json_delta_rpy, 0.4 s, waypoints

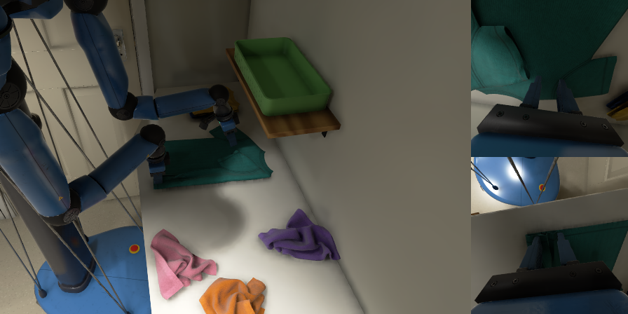R 243 121 826, -7 18 -98, -36 91 19, 33. L 486 341 837, 26 10 -96, -37 93 0, 33. Base. Camera 519 -704 1759, -1 72 -70, 99 8 7

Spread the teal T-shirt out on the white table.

{"right": {"position": {"x": 7.6, "y": -19.5, "z": -2.0}, "rotation": {"roll": -5.5, "pitch": -2.1, "yaw": -0.2}}, "left": {"position": {"x": -16.1, "y": 13.8, "z": 25.0}, "rotation": {"roll": 1.3, "pitch": -3.1, "yaw": 0.0}}, "base": {"forward": 0.1, "left": 0.0, "turn_left": 0.0}}
